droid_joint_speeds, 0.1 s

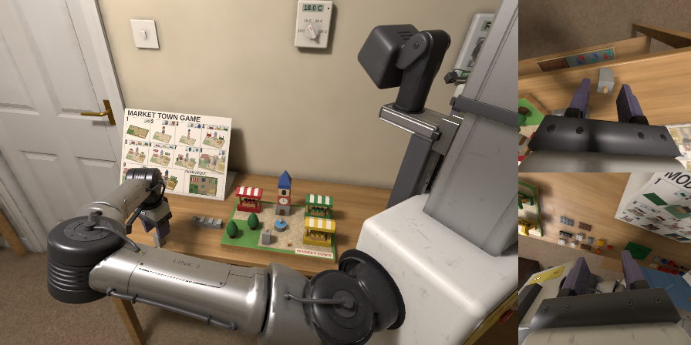R joints 30 119 14 130 141 -104 53, 214 -365 368, 0 0 -100, -19 -98 0, 51. L joints 110 55 -124 89 -78 73 -32, 556 402 65, 0 0 -100, 88 48 0, 44. Torso joints 422. Base. Camera -107 451 676, 71 -42 -56, -50 -86 1

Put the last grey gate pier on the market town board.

[0.00, 0.00, 0.00, 0.00, 0.00, 0.01, 0.00, 0.45, -0.15, -0.02, -0.01, -0.04, -0.06, -0.14, 0.03, 0.64, 0.001, 0.000, 0.000, 0.00]
